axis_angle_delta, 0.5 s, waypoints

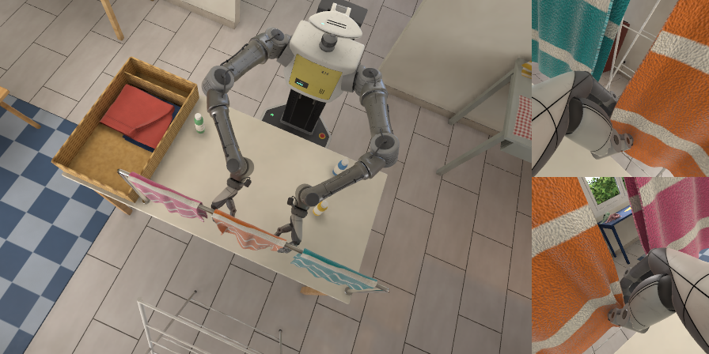R 899 -75 989, 64 53 -55, 64 -77 0, 10, tips 16 38 135, 25 65 135, 6 63 136, -11 62 132. L 895 127 979, 65 -54 -54, -64 -77 0, 12, tips 16 -35 134, 25 -64 136, 6 -64 136, -11 -63 132. Base. Camera 1121 46 2218, -35 -5 -93, -39 92 10

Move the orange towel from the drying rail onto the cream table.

right gripper: 0.0; thumb: 0.1 0.5 0.0; index: 0.0 -1.1 0.1; middle: 0.0 -1.1 0.0; ring: 0.0 -1.0 -0.1
left gripper: 0.0; thumb: 0.1 -0.9 0.0; index: 0.0 1.2 -0.1; middle: 0.0 1.2 0.0; ring: 0.0 1.1 0.0
base: 0.0 0.0 0.0
